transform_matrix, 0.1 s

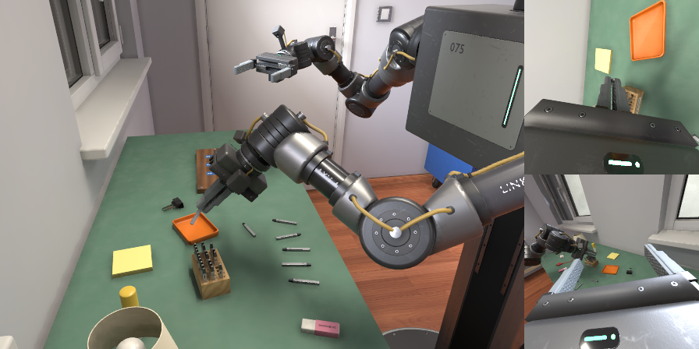R 412 -446 297, 81 58 -7, 59 -81 4, 110. L 616 -124 121, 69 -16 -70, -69 11 -71, 5. Camera 707 550 527, -27 -85 -45, -95 30 -1
right matrix: 0.034 0.588 0.808 0.412 0.072 -0.808 0.585 -0.446 0.997 0.038 -0.069 0.297; gripper: 0.110
left matrix: -0.197 -0.693 0.693 0.616 -0.980 0.114 -0.164 -0.124 0.034 -0.712 -0.702 0.121; gripper: 0.005

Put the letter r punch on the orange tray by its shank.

right matrix: 0.033 0.588 0.808 0.412 0.072 -0.808 0.585 -0.446 0.997 0.039 -0.070 0.298
left matrix: -0.465 -0.590 0.660 0.617 -0.873 0.429 -0.231 -0.140 -0.147 -0.683 -0.715 0.111; gripper: 0.000
